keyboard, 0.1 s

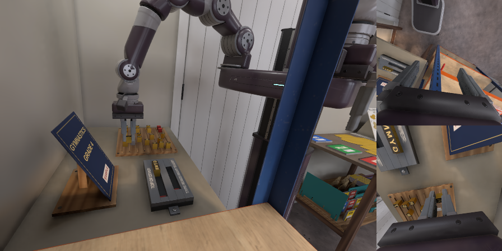R -184 240 554, 2 100 1, -95 2 -32, 17. L 261 55 322, 0 100 0, 60 0 -80, 94. Base. Camera 1166, 3 30 95, 99 -11 0

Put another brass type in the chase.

R> d16 s18 l1 x7
